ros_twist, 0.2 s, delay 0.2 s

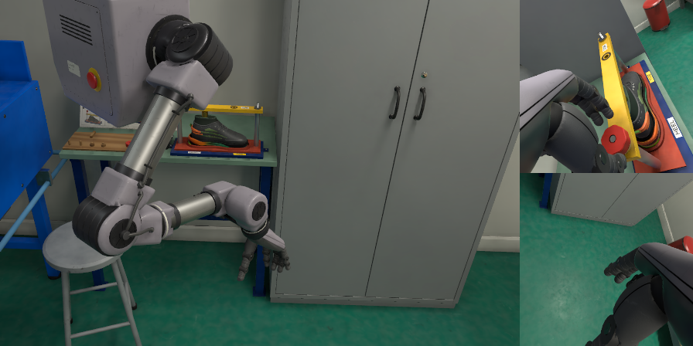R 142 -300 883, -28 -9 -96, 96 6 -29, 96, tips 15 -12 123, 26 105 124, 5 106 125, -16 106 122, -40 102 103. L 510 504 1006, 0 -1 -100, -84 54 -1, 46, tips 15 -16 124, 23 -77 125, 5 -77 125, -11 -40 65, -27 -38 59. Base. Camera -503 -903 1691, 63 59 -51, 70 -71 4

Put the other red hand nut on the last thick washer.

right_twist: {linear: {x: 0.000, y: 0.000, z: 0.000}, angular: {x: 0.00, y: 0.00, z: 0.00}}
right_gripper: {position: 0.096}
right_thumb: {thumb_x: 0.000, thumb_y: 0.000, thumb_z: 0.000}
right_index: {index_x: 0.000, index_y: 0.000, index_z: 0.000}
right_middle: {middle_x: 0.000, middle_y: 0.000, middle_z: 0.000}
right_ring: {ring_x: 0.000, ring_y: 0.000, ring_z: 0.000}
right_little: {little_x: 0.000, little_y: 0.000, little_z: 0.000}
left_twist: {linear: {x: 0.007, y: 0.010, z: 0.047}, angular: {x: 0.01, y: 0.11, z: 0.59}}
left_gripper: {position: 0.050}
left_thumb: {thumb_x: 0.000, thumb_y: 0.000, thumb_z: 0.000}
left_index: {index_x: 0.000, index_y: 0.000, index_z: 0.000}
left_middle: {middle_x: 0.000, middle_y: 0.000, middle_z: 0.000}
left_ring: {ring_x: 0.000, ring_y: 0.000, ring_z: 0.000}
left_little: {little_x: 0.000, little_y: 0.000, little_z: 0.000}
cmd_vel: {linear: {x: 0.000, y: 0.000}, angular: {z: 0.00}}
